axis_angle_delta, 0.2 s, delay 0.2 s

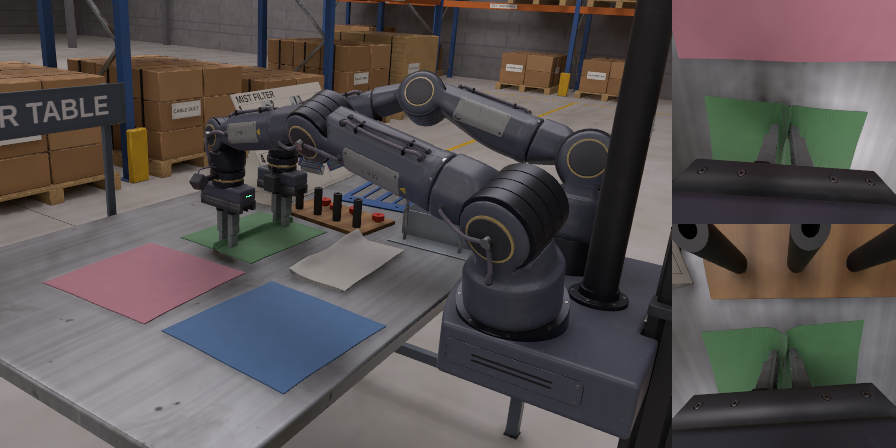R 679 -91 16, 0 0 -100, -100 3 0, 14. L 684 77 16, 0 0 -100, 100 -3 0, 15. Base. Camera -175 986 491, 52 -79 -33, -83 -56 5

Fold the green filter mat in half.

right position: -0.1 -0.1 -0.4; gripper: 0.9
left position: 0.0 0.0 -0.3; rotation: 0.06 1.00 -0.01 0.1; gripper: 0.9
base: 0.0 0.0 0.0
